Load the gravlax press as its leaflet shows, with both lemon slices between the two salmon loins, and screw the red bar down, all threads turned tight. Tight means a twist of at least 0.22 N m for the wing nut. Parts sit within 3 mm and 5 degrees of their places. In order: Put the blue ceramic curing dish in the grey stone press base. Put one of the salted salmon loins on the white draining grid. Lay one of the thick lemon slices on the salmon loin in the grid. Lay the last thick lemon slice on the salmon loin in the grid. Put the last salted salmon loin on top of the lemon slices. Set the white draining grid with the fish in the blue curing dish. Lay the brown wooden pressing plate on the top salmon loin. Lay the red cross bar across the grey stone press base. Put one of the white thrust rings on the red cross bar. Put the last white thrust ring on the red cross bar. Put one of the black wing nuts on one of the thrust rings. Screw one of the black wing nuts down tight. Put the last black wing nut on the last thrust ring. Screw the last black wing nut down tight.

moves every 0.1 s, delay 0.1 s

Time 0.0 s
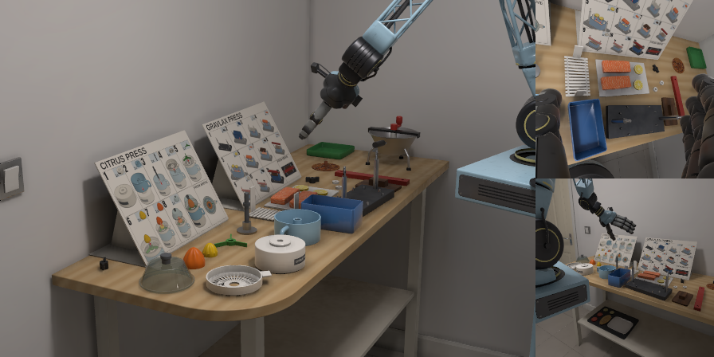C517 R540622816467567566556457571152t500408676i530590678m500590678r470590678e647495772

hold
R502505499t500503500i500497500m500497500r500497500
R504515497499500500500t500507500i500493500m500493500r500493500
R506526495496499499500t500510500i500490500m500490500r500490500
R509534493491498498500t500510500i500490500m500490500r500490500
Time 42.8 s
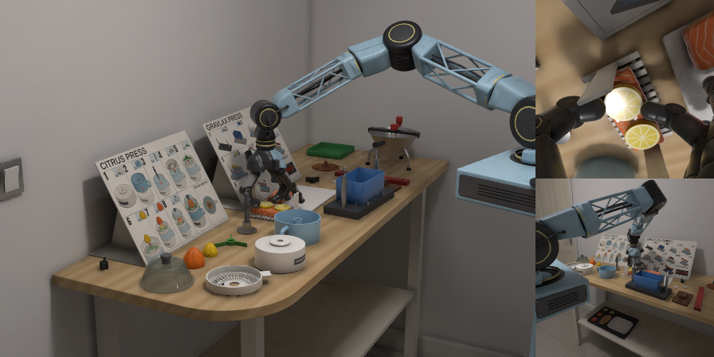C517 R500696837500600500584500554039t500466658i530600673m500528660r470611668e603577851

Rt500499500m500502500
Rt500498500
Rt500496500m500504500
Rt500494504i500508496m500506503r500504497
Rt500496504i500514492r500509493
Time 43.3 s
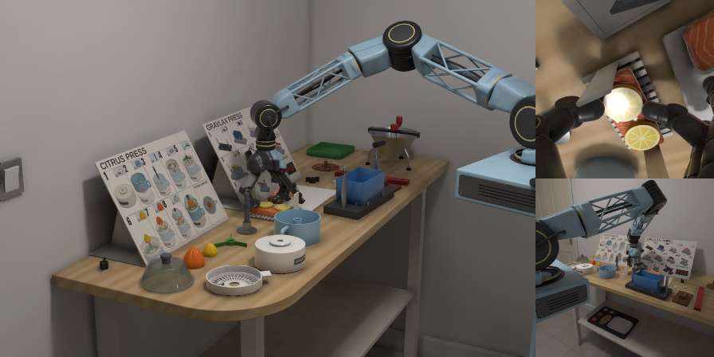C517 R500696837500600500584500554043t500464658i530600673m500530659r470611668e603577852

Rt500499502i500515490
R500498500i500514490r500508493
R501490500i500511492r500506494
R503480500t500501499r500505495
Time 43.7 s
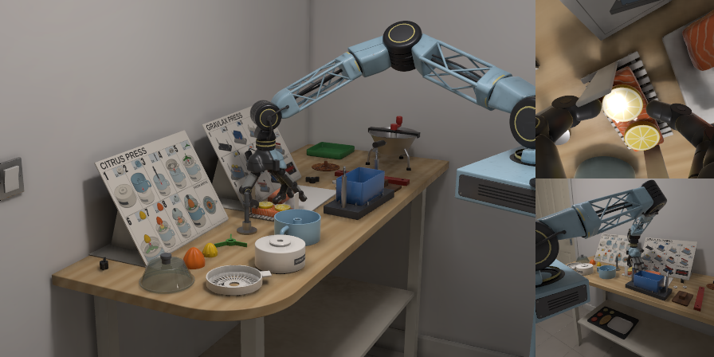C517 R500696837500600500584500554051t500461661i530614665m500535662r470619662e604577852

R505477500500501500500i500504496
R506481500500502500500i500502498
R504489501
hold
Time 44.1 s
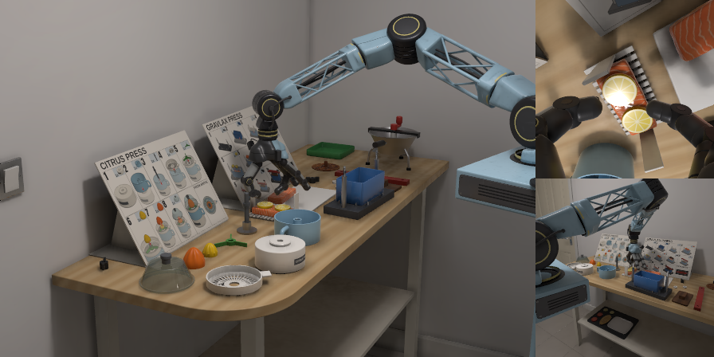C517 R502688837499600500585500553050t500462660i530623658m500535662r470624657e607572852

hold
hold
Rm500501500
Rt500493507i500495504m500507506r500496504
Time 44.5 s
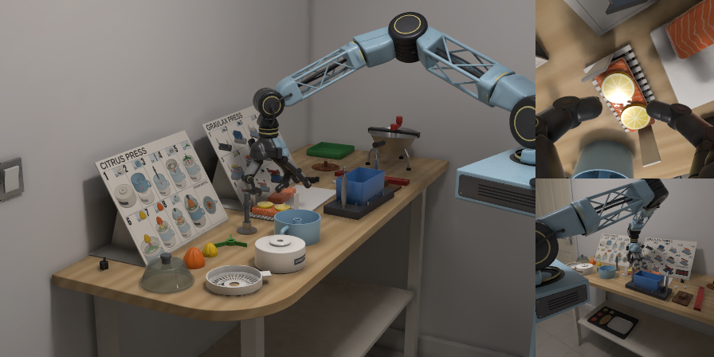C517 R502687837500600500585500553050t500462660i530625657m500535662r470624657e607571852

Rt500479516i500485512m500524515r500485512
Rt500459517i500474517m500536516r500474517
Rt500458511i500471517m500541510r500472517
Rt500469503m500527503r500479511
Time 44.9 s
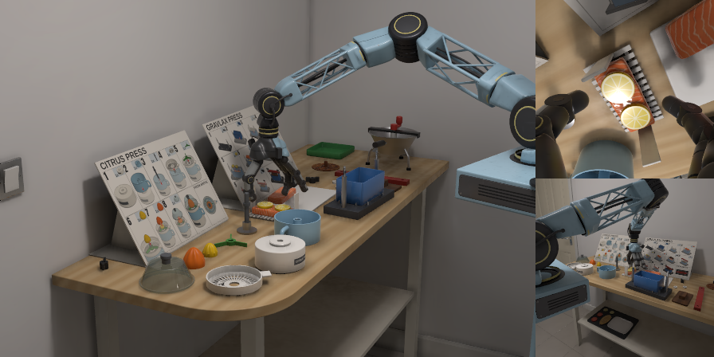C517 R502687837500600500585500553107t500434677i530606670m500565678r470606671e607571852

Rr500489505
Rt500491498m500508499
hold
R501498500t500498498i500497500m500500499r500498500
